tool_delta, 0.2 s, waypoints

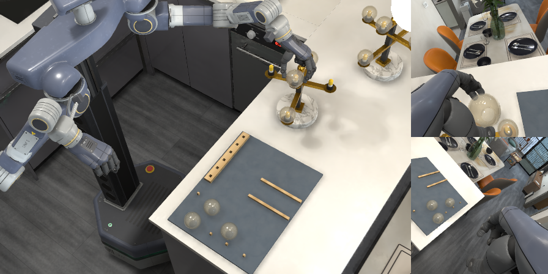R -372 1204 800, 0 100 0, 94 0 -35, 24, tips 15 20 125, 15 74 126, 6 44 75, -10 40 66, -21 40 59. L 201 1278 1175, -8 95 -29, -96 0 28, 53, tips 15 -10 124, 24 -79 125, 6 -78 125, -10 -42 56, -22 -42 51. Base. Camera 1614, -6 80 59, 100 8 0

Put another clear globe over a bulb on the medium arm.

R500500500t501501500i499500500m500500500r500499500l500500500 L469468478503500491485t501484499i499508500m500507499r500500500l500500500 B500500500
